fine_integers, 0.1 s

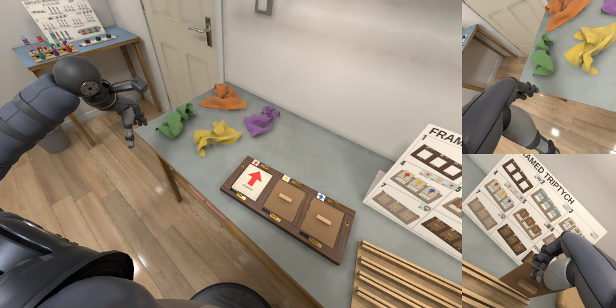R 367 -529 175, 17 -3 -99, 97 -16 17, 0, tips 15 40 124, 23 54 126, 6 54 126, -10 41 57, -21 40 52. L 423 436 227, -14 -6 -99, -90 -40 15, 96, tips 15 12 123, 21 -106 124, 4 -106 125, -13 -107 122, -28 -104 102. Base. Camera 123 27 611, 62 23 -75, 35 -94 0
36741,-52861,17490,22907,19483,1668,0,1523,3972,12442,2326,5394,12581,620,5364,12563,-998,4114,5726,-2138,4016,5185,42278,43592,22659,25223,-16441,-1327,9600,1509,1200,12309,2108,-10567,12423,400,-10621,12530,-1252,-10690,12154,-2813,-10438,10221,0,0,0

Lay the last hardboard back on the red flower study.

37301,-49228,18238,23147,19529,1273,0,1705,5421,11839,2164,4607,12289,590,4607,12236,-993,4193,5646,-2109,4057,5144,42296,43634,22678,25222,-16436,-1326,9600,1509,1200,12309,2108,-10567,12423,400,-10621,12530,-1252,-10690,12154,-2813,-10438,10222,26,0,5
